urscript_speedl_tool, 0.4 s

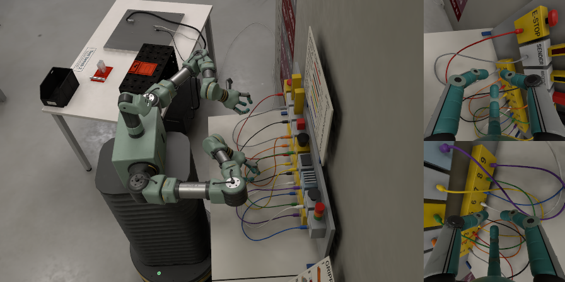R 18 1561 1033, 68 71 -20, -68 71 20, 26, tips 0 -21 147, 18 10 147, -18 10 147. L 8 1489 1379, 67 71 22, 67 -71 23, 26, tips 0 21 147, 18 -10 147, -18 -11 146. Base. Camera 2553, -8 78 62, 99 11 0

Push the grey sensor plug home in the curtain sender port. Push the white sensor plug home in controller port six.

speedl(in_tool([-0.025, 0.005, -0.006, 0.00, 0.00, 0.00]), a=5) # right
rq_move(210) # right
set_thumb([0.000, 0.000, 0.000]) # right
set_index([0.000, 0.000, 0.000]) # right
set_middle([0.000, 0.000, 0.000]) # right
speedl(in_tool([0.047, 0.009, 0.011, 0.00, 0.00, 0.00]), a=5) # left
rq_move(208) # left
set_thumb([0.000, 0.000, 0.000]) # left
set_index([0.000, 0.000, 0.000]) # left
set_middle([0.000, 0.000, 0.000]) # left
set_base([0.000, 0.000, 0.000])
